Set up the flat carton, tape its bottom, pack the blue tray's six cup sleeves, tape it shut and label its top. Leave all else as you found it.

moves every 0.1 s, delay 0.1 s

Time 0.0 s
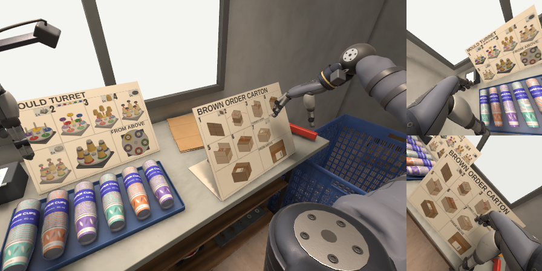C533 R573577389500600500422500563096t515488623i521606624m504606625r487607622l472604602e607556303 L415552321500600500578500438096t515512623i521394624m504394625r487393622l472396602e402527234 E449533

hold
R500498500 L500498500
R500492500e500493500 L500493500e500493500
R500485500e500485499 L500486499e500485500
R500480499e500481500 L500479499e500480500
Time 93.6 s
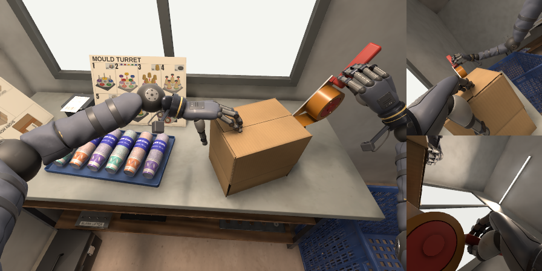C546 R602575376465497594435428474017t510525625i521556624m504559624r487562621l473562610e605608270 L512604346549587497413548495096t515510624i521400626m504396625r488395621l472398603e403581305 E504546

R494488499501500497500t511536486 Li500511502
R492488498501499496500
R490488497502499495500t511536486
R488488497503500493500
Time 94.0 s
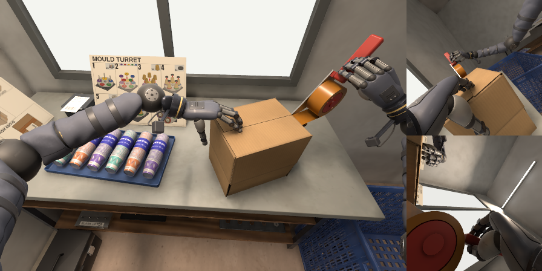C546 R600570375465497594430434472017t511526625i521556624m504559624r487562621l473562610e607607270 L512604346549587497413548495096t515510624i521400626m504396625r488395621l472398603e403581305 E504546

R487489497503500493500t512536486e506497496 Li500512503
R488489497502500493500
R488489497502500493500t512536486l498493499 Li500511502
R488488497503500493500
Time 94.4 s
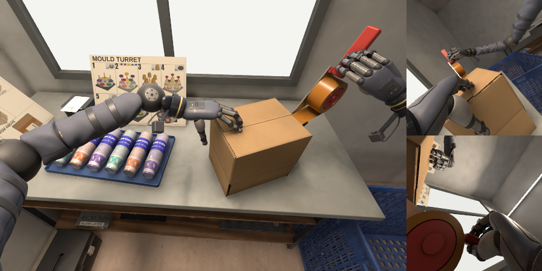C546 R595566374465498594422446469017t512526625i521556624m504559625r487562621l473562610e609605269 L512604346549587497413548495096t515510624i521399626m504396625r488395621l472398603e403581305 E504546

R488488496503500493500t512536486 Li501510502m500507501
R488489496503499493500
R487490497503499492500 Li501511502
R486491497503500492500
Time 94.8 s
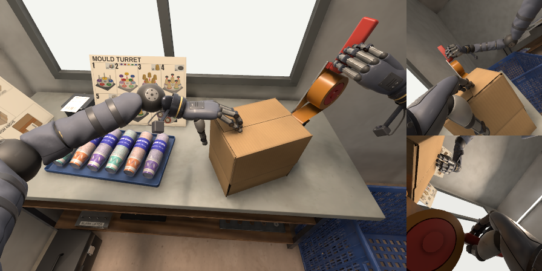C546 R590561372464497593416459466018t513526625i521557624m504560625r487562621l473561610e611603268 L512604346549587497413548495096t515510624i521399626m504395625r488395621l472398603e403581305 E504546

R486493496503500493500
R485495495503500493500
R484496495502500492500 Li500512502
R484497495502500492500
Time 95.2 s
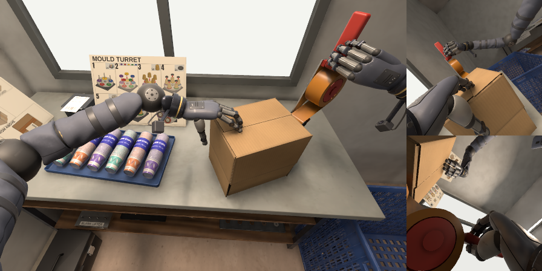C546 R585559370464497593410473465018t514526625i521557625m504560625r487562621l473561610e613602268 L512604346549587497413548495096t515510624i521399625m504396625r488395621l472398603e403581305 E504546

R485496495503500492500 Li500512503
R484496496503499492500e505495497
R484496496503499492500 Li500511502
R485496495503500492500
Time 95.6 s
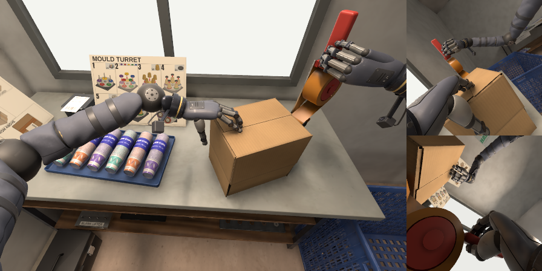C546 R578557368463498593408488463018t515526625i521557625m504560625r487562621l473561610e615600267 L512604346549587497413548495096t515510624i521399626m504396625r488395621l472398603e403581305 E504546

R485496495503500492500t510536486i500495498r500497499l497496499
R485496495503500492500
R484496496503500492500
R484496496503500492500 Li500512502
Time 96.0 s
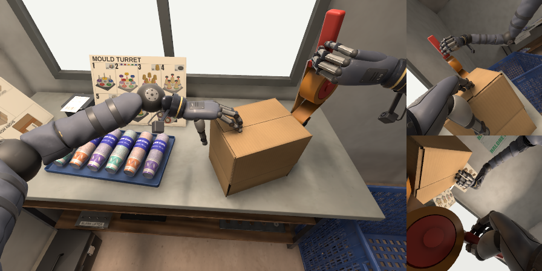C546 R572556365463498593407504464018t516527625i521558625m504560625r487562621l473561610e617597266 L512604346549587497413548495096t515510624i521400626m504396625r488395621l472398603e403581305 E504546

R484496495503500492500
R484497494503500492500
R482498494503500491500 Li500512503
R480498494503500491500t508534486i499493498m500493497l498495499 Lm500506502
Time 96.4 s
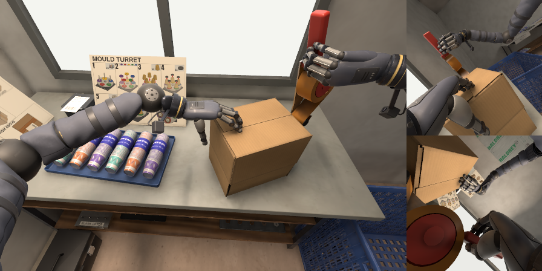C546 R565555363463499593409520464018t517527625i521559625m504561625r487562621l473561610e618595267 L512604346549587497413548495096t515510624i521400626m504396625r488395621l472398603e403581305 E504546

R480498494503500491500 Li500511502
R480499494503500490500
R480500494503500491500 Li500510502
R480501494503500492500
